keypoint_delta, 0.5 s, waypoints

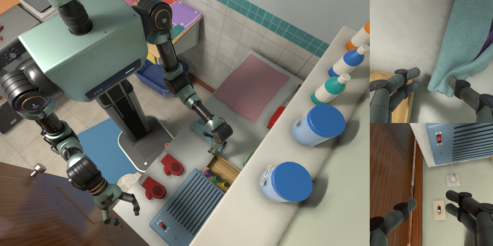R -203 822 -33, 50 64 -58, 76 0 65, 45, tips 0 -32 145, 12 31 146, -12 30 146. L 164 1121 307, 0 100 1, 49 0 87, 42, tips 0 34 145, 12 -26 147, -12 -26 147. Base. Camera 2033, 0 93 37, 100 0 0

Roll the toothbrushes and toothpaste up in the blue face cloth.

R500500500497500497503500503t500500500i500500500m500501500 L498494499496501494504500506t500493500i500499500m500500500 B500500500
